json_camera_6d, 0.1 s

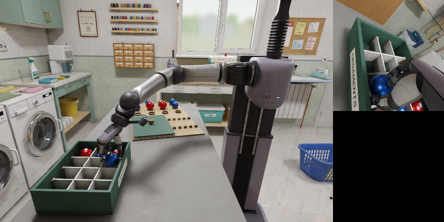R -188 159 623, 3 96 29, -75 21 -63, 28, tips 13 11 105, 13 66 105, 5 37 58, -8 35 51. Base. Camera 1315, 2 -94 -34
{"arm": {"position": [-0.188, 0.159, 0.623], "rotation": [0.662, 0.196, -0.723, -0.749, 0.214, -0.628], "gripper": 0.028, "thumb": [0.013, 0.011, 0.105], "index": [0.013, 0.066, 0.105], "middle": [0.005, 0.037, 0.058], "ring": [-0.008, 0.035, 0.051]}, "base": [0.000, 0.000, 0.000]}

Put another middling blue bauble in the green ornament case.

{"arm": {"position": [-0.188, 0.175, 0.629], "rotation": [0.662, 0.195, -0.724, -0.749, 0.212, -0.628], "gripper": 0.013, "thumb": [0.013, 0.015, 0.105], "index": [0.013, 0.063, 0.105], "middle": [0.005, 0.037, 0.057], "ring": [-0.008, 0.035, 0.051]}, "base": [0.000, 0.000, 0.000]}
